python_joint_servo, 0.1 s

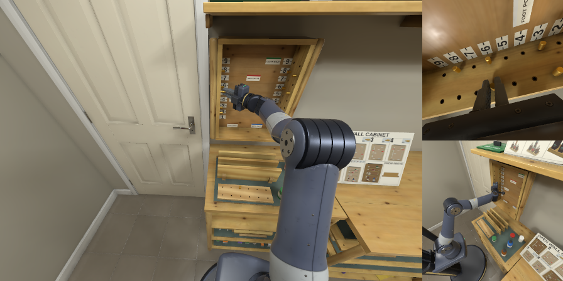R joints -11 40 60 -80 -47 -15, 712 286 1290, 55 83 0, 1 -1 -100, 10. Torso joints 528. Base. Camera 24 175 1563, 73 20 -65, 26 -97 0
arm.servo_j([-0.187, 0.701, 1.049, -1.399, -0.817, -0.264])
arm.gripper.move(0.010)
torso.move(0.528)
base.move(0.000, 0.000, 0.000)

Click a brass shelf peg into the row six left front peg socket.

arm.servo_j([-0.210, 0.703, 1.047, -1.393, -0.799, -0.268])
arm.gripper.move(0.000)
base.move(0.000, 0.000, -0.001)
